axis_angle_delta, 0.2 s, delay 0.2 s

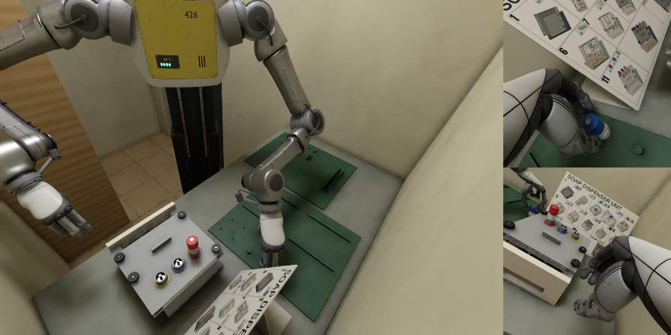R 493 -300 186, 5 21 -98, 78 60 17, 33, tips 15 26 134, 25 76 135, 6 75 135, -11 43 71. L 600 199 72, 7 0 -100, -100 0 -7, 43, tips 14 -21 134, 25 -80 135, 7 -80 135, -11 -44 71. Base. Camera 924 49 752, -72 18 -67, 19 98 6

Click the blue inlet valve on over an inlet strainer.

right position: 0.0 0.0 0.0; rotation: -0.80 0.60 -0.03 0.1; thumb: 0.0 0.0 0.0; index: 0.0 0.0 0.0; ring: 0.0 0.1 0.0
left position: 0.0 0.1 -2.9; rotation: 0.33 -0.94 0.07 0.5; gripper: 4.3; thumb: 0.0 0.0 0.1; middle: 0.0 -0.1 0.0; ring: 0.0 0.0 0.0
base: 0.0 0.0 0.0
